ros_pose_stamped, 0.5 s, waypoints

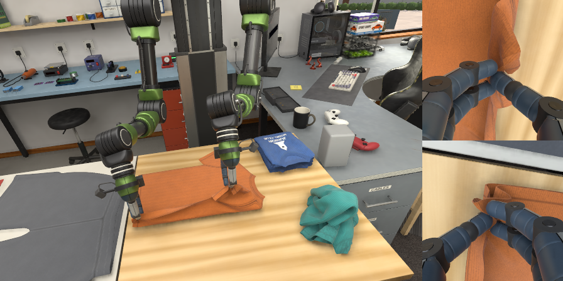R 595 -309 53, 0 0 -100, -97 -25 0, 0, tips 0 -9 145, 12 3 146, -12 4 147. L 593 -14 116, 0 0 -100, 100 -1 0, 0, tips 0 6 145, 12 -4 147, -12 -3 147. Base. Camera 1134 -121 632, -83 9 -55, 15 99 -7
right_pose: {position: {x: 0.5951, y: -0.3086, z: 0.0528}, orientation: {x: 0.791, y: -0.611, z: 0.000, w: 0.002}}
right_gripper: {position: 0.0000}
right_thumb: {thumb_x: 0.0000, thumb_y: -0.0086, thumb_z: 0.1449}
right_index: {index_x: 0.0115, index_y: 0.0027, index_z: 0.1462}
right_middle: {middle_x: -0.0115, middle_y: 0.0039, middle_z: 0.1470}
left_pose: {position: {x: 0.5927, y: -0.0142, z: 0.1161}, orientation: {x: 0.710, y: 0.705, z: 0.000, w: 0.002}}
left_gripper: {position: 0.0000}
left_thumb: {thumb_x: 0.0000, thumb_y: 0.0061, thumb_z: 0.1450}
left_index: {index_x: 0.0115, index_y: -0.0041, index_z: 0.1472}
left_middle: {middle_x: -0.0115, middle_y: -0.0031, middle_z: 0.1470}
base: {forward: 0.0000, left: 0.0000, turn_left: 0.000}

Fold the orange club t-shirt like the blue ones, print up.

right_pose: {position: {x: 0.5778, y: -0.3087, z: 0.0479}, orientation: {x: 0.791, y: -0.611, z: 0.000, w: 0.003}}
right_thumb: {thumb_x: 0.0000, thumb_y: 0.0170, thumb_z: 0.1300}
right_index: {index_x: 0.0115, index_y: -0.0177, index_z: 0.1347}
right_middle: {middle_x: -0.0115, middle_y: -0.0179, middle_z: 0.1351}
left_pose: {position: {x: 0.5357, y: -0.0135, z: 0.0930}, orientation: {x: 0.710, y: 0.705, z: -0.001, w: 0.000}}
left_thumb: {thumb_x: 0.0000, thumb_y: -0.0193, thumb_z: 0.1292}
left_index: {index_x: 0.0115, index_y: 0.0184, index_z: 0.1346}
left_middle: {middle_x: -0.0115, middle_y: 0.0186, middle_z: 0.1347}
base: {forward: 0.0000, left: -0.0001, turn_left: 0.000}
